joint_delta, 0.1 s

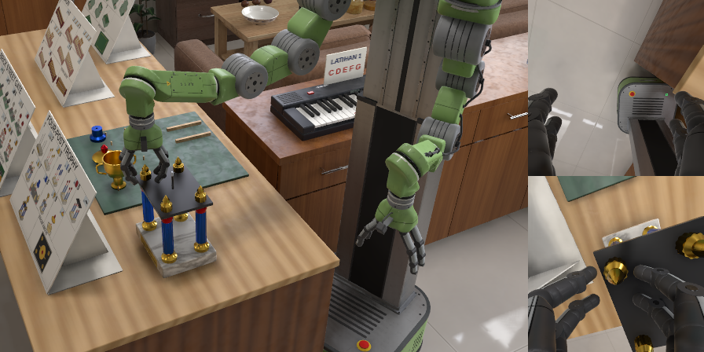R joints 13 32 38 38 128 138 -26, 628 -327 980, 0 0 -100, -77 64 0, 40, tips 18 -28 147, 18 28 146, -18 28 147, -18 -28 147. L joints 10 -34 59 88 118 150 -162, 384 252 901, 0 0 -100, 0 -100 0, 126, tips 18 74 147, 18 -74 147, -18 -74 147, -18 74 147. Torso joints 754. Base. Camera 1532 731 1956, -65 -49 -58, -63 78 4

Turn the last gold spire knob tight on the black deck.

R498473545479506493322501t500500500i500500500m500500500r500500500 B500500500
